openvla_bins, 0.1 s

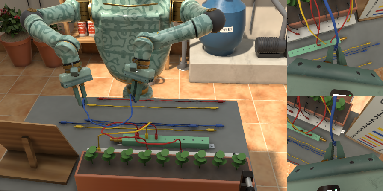R -230 23 1293, 21 94 28, -87 31 -39, 11. L -33 5 1340, -17 94 28, -84 -29 46, 11. Base. Camera 993, -3 -82 -57

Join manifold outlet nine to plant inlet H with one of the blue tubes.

139 138 129 118 129 121 0 126 135 133 117 119 129 0 128 128 128
